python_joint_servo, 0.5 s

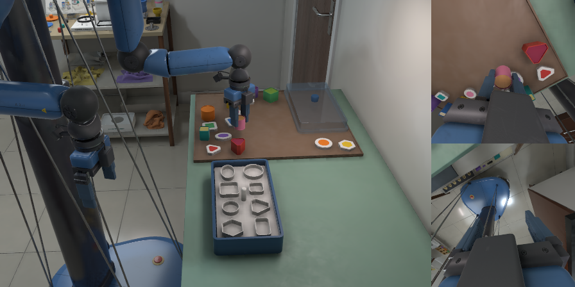R joints 4 -49 142 0 -93 -4, 150 -220 166, 0 0 -100, 0 -100 0, 94. L joints 14 -7 101 0 -94 -51, 386 291 76, 0 0 -100, -60 -80 0, 35. Torso joints 812. Base. Camera 607 -883 793, -21 80 -56, 97 23 -3
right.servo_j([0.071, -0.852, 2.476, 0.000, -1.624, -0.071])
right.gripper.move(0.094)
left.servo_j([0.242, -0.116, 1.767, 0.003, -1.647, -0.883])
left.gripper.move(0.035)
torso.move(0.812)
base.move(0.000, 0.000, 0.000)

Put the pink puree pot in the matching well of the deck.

right.servo_j([0.069, -0.853, 2.477, 0.000, -1.624, -0.069])
left.servo_j([-0.092, -0.097, 1.833, 0.004, -1.733, -0.549])
left.gripper.move(0.025)
